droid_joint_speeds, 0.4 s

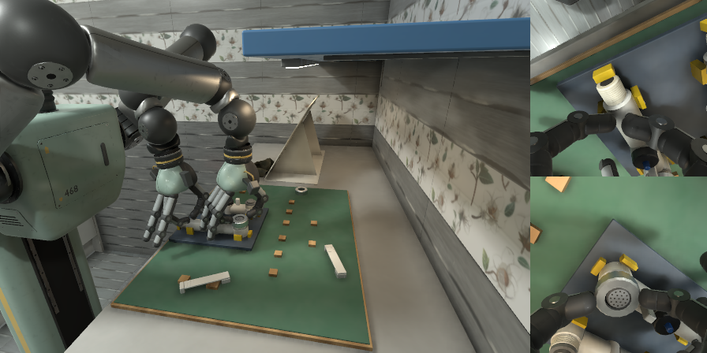R joints 128 4 -115 91 -69 39 -46, 505 9 62, -3 -2 -100, -75 -66 3, 33, tips 0 -27 129, 23 77 145, 0 24 130, -23 78 144. L joints 134 11 -103 127 -67 23 86, 383 10 50, 18 3 -98, 48 87 12, 4, tips 0 12 129, 23 -102 130, 0 -10 131, -23 -101 131. Torso joints 552. Base. Camera 684 -533 397, -20 91 -37, 98 20 -2

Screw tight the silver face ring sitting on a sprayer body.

[0.18, -0.05, -0.22, 0.11, 0.33, 0.08, -1.61, 0.72, 0.000, 0.000, 0.000, 0.000, 0.005, -0.002, 0.000, 0.002, 0.000, 0.000, 0.004, -0.001, 0.00, 0.00, 0.00, 0.00, 0.00, 0.00, 0.00, 0.93, 0.000, 0.000, 0.000, 0.000, 0.000, 0.000, 0.000, 0.000, 0.000, 0.000, 0.000, 0.000, 0.000, 0.000, 0.000, 0.000]
